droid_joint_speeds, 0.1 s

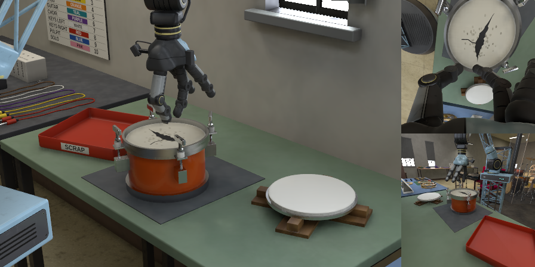R joints 37 28 41 110 -24 50 18, 662 -49 1021, 0 -1 -100, 100 -3 0, 20, tips 0 -23 176, 30 125 157, 0 20 179, -30 124 157. Torso joints 497. Camera -557 -877 1555, 79 49 -37, 51 -86 -3

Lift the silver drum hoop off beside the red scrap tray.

[-0.21, 0.16, 0.03, -0.22, -0.10, 0.07, -0.14, 0.87, 0.000, 0.000, 0.000, 0.000, 0.000, 0.000, 0.000, 0.000, 0.000, 0.000, 0.000, 0.000, 0.001]
